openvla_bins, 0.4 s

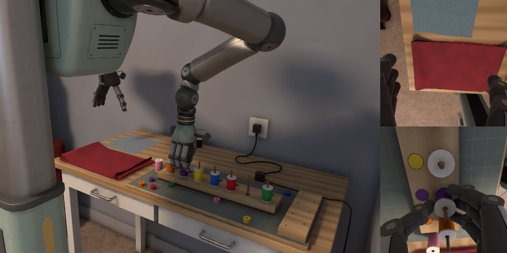R -20 132 1053, -4 97 24, -51 19 -84, 24, tips 0 -20 144, 23 14 146, 0 22 147, -23 15 146. L -336 -91 1298, -3 96 28, 85 17 -50, 126, tips 0 76 145, 23 -74 147, 0 -74 147, -23 -74 147. Base. Camera 501, 3 -96 -28

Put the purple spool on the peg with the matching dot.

128 130 128 128 128 128 53 128 123 129 128 129 128 128 135 130 128 128 128 128 128 128 128 128 128 255 128 128 128 128 128 128 128 128 128 128 128 128 128 128 128
